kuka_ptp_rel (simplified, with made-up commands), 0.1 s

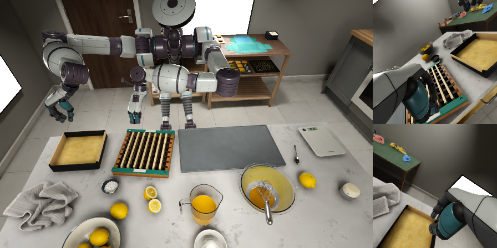R joints 159 66 -121 104 76 -115 123, 650 -540 258, 1 0 -100, -11 -99 0, 15, tips 22 40 153, 30 75 154, 6 76 155. L joints 120 7 -89 116 56 -95 96, 557 -239 127, 0 0 -100, -98 18 0, 0, tips 24 -48 132, 29 -67 135, 9 -55 92. Torso joints 424. Base. Camera 1417 -55 913, -72 7 -70, 10 100 0

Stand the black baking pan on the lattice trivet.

R: PTP_REL {A1 -0.05, A2 -0.13, A3 0.01, A4 -0.05, A5 0.05, A6 -0.01, A7 0.07}
L: PTP_REL {A1 -0.03, A2 0.12, A3 0.01, A4 0.03, A5 -0.01, A6 0.08, A7 -0.05}
L: SET_thumb({thumb_x 1.2, thumb_y -5.0, thumb_z -2.6})
L: SET_index({index_x 1.3, index_y 5.2, index_z -3.0})
SET_base({forward 0.1, left -3.4, turn_left 0.00})
